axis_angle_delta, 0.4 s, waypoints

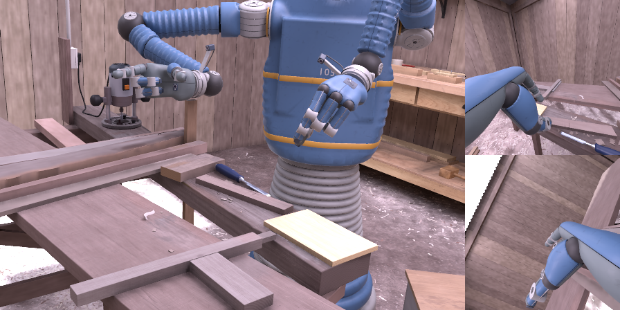R 601 -499 279, 99 10 12, 10 -99 -2, 110, tips 26 -18 196, 27 167 197, 10 70 120, -19 64 107. L 694 -58 172, 31 -49 -81, -94 -1 -35, 34, tips 27 -33 198, 27 -116 200, 11 -70 120, -18 -64 107. Camera 1968 -20 510, -94 -16 -30, -18 98 5

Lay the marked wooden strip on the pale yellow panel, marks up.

right position: 0.0 0.0 0.0; rotation: -0.77 -0.23 0.59 0.2; gripper: 11.0; thumb: 0.0 0.0 0.0; index: 0.0 0.0 0.0; middle: 0.0 0.0 0.0; ring: 0.0 0.0 0.0
left position: 1.1 -7.2 -4.5; rotation: 0.96 0.04 -0.28 29.5; gripper: 3.4; thumb: 0.0 -0.1 0.0; index: 0.0 -0.1 0.0; middle: 0.0 0.0 0.0; ring: 0.0 0.0 -0.1
